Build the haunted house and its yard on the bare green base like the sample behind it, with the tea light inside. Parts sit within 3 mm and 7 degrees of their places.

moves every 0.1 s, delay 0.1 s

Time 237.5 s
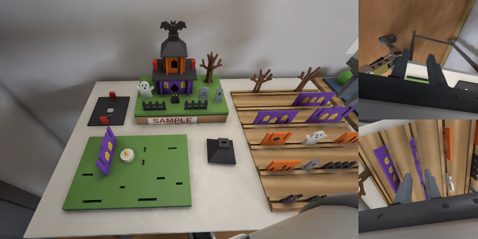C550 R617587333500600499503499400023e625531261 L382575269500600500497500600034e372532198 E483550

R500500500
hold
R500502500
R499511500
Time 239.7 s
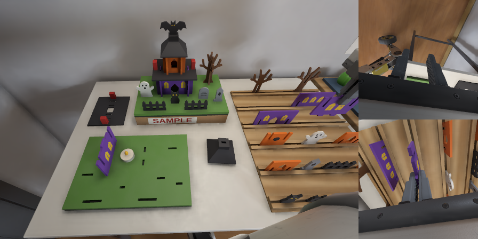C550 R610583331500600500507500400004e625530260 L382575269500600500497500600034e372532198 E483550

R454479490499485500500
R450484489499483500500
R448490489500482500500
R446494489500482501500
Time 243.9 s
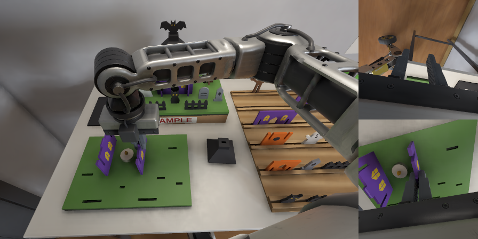C550 R475597302500600500600500503018e545544320 L382575269500600500497500600034e372532198 E483550

hold
hold
hold
hold
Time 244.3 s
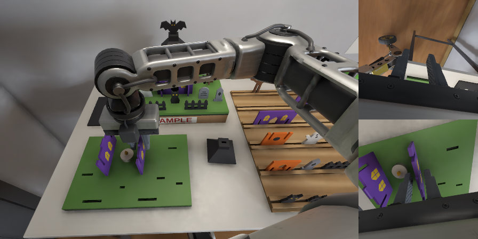C550 R475597302500600500600500503023e545544320 L382574269500600500497500600034e372532198 E483550

R501485500
R504471501
R512466504500501500500
R521468508500503500500
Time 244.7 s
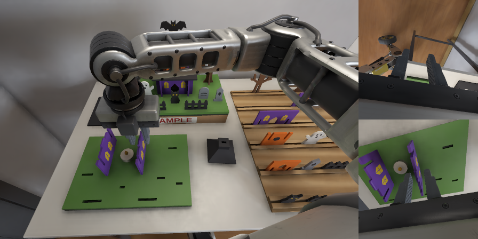C550 R476589303500600500600500503023e545541321 L382575269500600500497500600034e373532198 E483550

R532472512500508499500
R541477515500513499500
R547483517500516500500
R550489517500517500500
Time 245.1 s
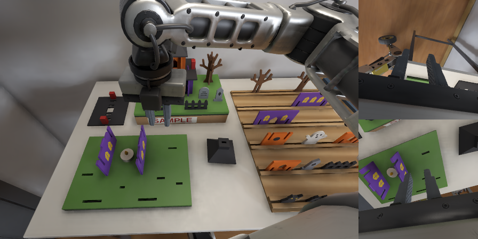C550 R494577309500600500599500485023e564535320 L382575269500600500497500600034e373532198 E483550

R551494517500517500500
R551496518500518499500
R552498519499518499500
R551500518500517500500
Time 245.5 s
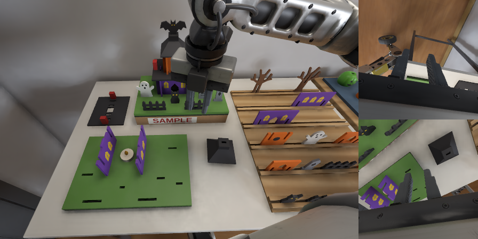C550 R513575316500600500593500463023e581534315 L382575269500600500497500600034e372532198 E483550

R551502518500517500500
R551503518500518499500e540497470
R551504519500518499500e537495468
R551504519500518500500e532498467
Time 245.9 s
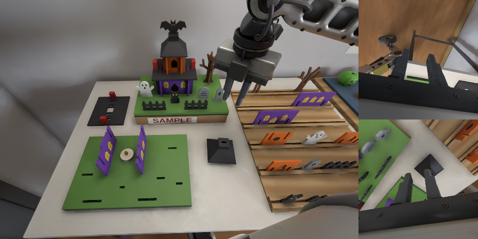C550 R538576325500600500578500437023e604534299 L382574269500600500497500600034e373532198 E483550

R551504518500517500500
R551505518500517499500
R551505518500518499500
R551504518500518499500
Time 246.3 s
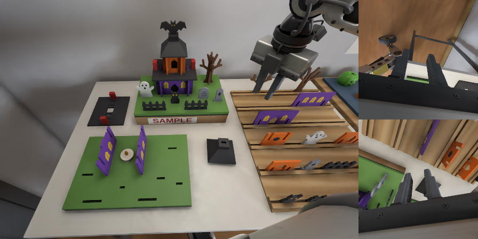C550 R560578332500600499558500419023e615534286 L382575269500600500497500600034e373532198 E483550

R551504518500517500500
R551505519500517500500
R551505519501518500500
R551504518501518499500
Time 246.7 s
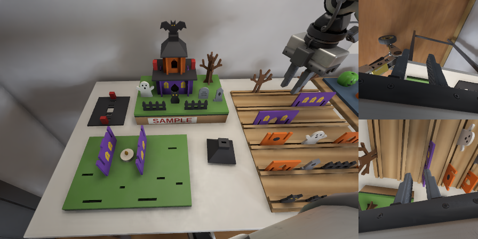C550 R583580340499600500535500406023e619533279 L382575269500600500497500600034e372532198 E483550

R551505518500518499500
R551506518500517500500
R550510518500515500500
R547514517500513499500
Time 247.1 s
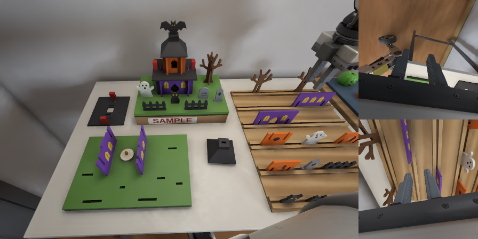C550 R605583348499600499510500400023e619533278 L382575269500600500497500600034e372532198 E483550

R534519513500508499500
R521521508
R509514504
hold
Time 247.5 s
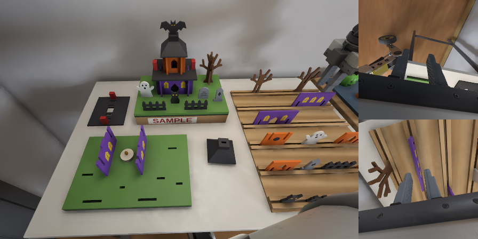C550 R616591352500600499503499400023e618535280 L382575269500600500497500600034e372532198 E483550

hold
R500500500
R500502500
R499510500
